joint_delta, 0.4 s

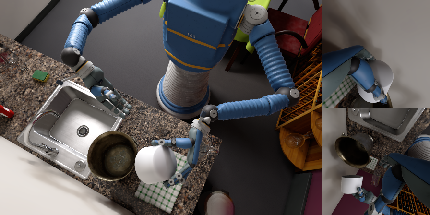R joints 78 40 125 82 111 75 -39, 788 -96 1305, 19 98 0, -4 1 -100, 154, tips 26 -42 182, 37 190 182, 7 191 183, -22 191 177. L joints 77 48 104 103 15 48 -14, 917 188 1275, 68 -72 -12, -69 -69 21, 154, tips 26 17 196, 37 -170 197, 7 -161 200, -22 -161 194. Torso joints 352. Camera 1021 230 2220, -33 -16 -93, -45 89 1

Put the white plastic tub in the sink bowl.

R500500500500500500500499t501500500i500501500m500500500r500500501 L351484598555257454695489t501486503i500508503m501504500
